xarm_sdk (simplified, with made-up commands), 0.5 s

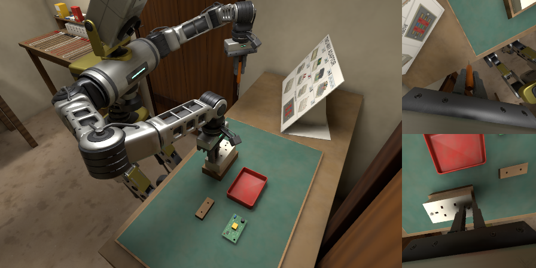R 427 -98 101, 0 0 -100, -16 -99 0, 16. L 399 240 236, 0 1 -100, -79 -62 0, 15. Base. Camera 618 -555 668, -33 65 -68, 91 41 -5
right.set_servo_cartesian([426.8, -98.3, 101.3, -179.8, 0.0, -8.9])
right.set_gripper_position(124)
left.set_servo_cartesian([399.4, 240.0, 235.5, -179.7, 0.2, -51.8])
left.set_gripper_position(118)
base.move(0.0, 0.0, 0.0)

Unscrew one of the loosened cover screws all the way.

right.set_servo_cartesian([426.8, -98.3, 101.3, -180.1, -0.1, -77.0])
left.set_servo_cartesian([399.4, 239.9, 235.7, -179.7, 0.2, -51.9])
left.set_gripper_position(0)
base.move(-0.2, 0.0, 0.0)
